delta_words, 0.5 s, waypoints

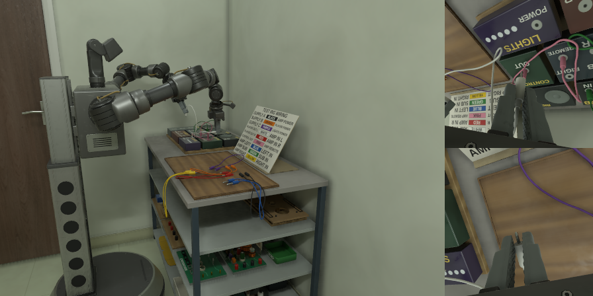R -28 340 1653, 3 97 23, 33 21 -92, 11. L -221 276 1911, 45 86 -26, 34 11 93, 10. Base. Camera 501, 0 26 97, 100 0 0

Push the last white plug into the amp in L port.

R left 84 up 36 away 8 tipaway 6 cw 56 tipleft 14 close 10 L left 46 down 35 away 125 tipaway 6 ccw 31 close 10 B500500500
